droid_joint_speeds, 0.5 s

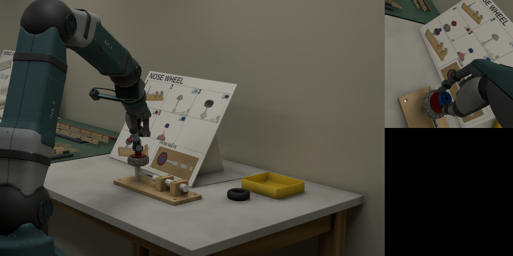R joints -34 14 101 28 0, 520 331 957, 0 0 -100, 83 56 0, 3, tips 3 33 125, 27 57 126, 7 45 70. Torso joints 477. Base. Camera -364 -1057 1314, 60 78 -18, 80 -61 2

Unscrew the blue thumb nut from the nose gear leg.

[0.00, 0.00, 0.00, 0.00, 0.00, 0.85, 0.001, -0.036, 0.004, -0.005, 0.033, 0.006, 0.000, 0.000, 0.000, 0.000, 0.000, 0.000, 0.000]
